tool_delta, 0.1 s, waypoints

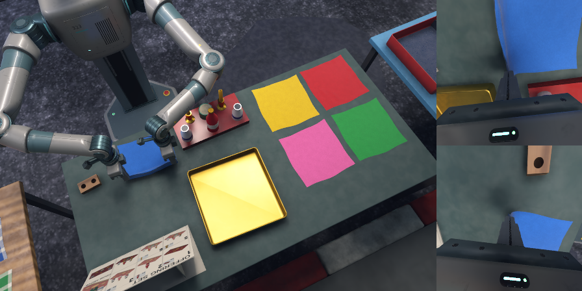R -456 1224 391, 5 99 -13, -33 14 93, 2. L -254 1223 465, 5 99 -13, -33 14 93, 2. Base. Camera 1274, -4 92 40, 100 4 0

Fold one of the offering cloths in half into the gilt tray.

R500529475505500500501 L499529475505500500501 B500500500
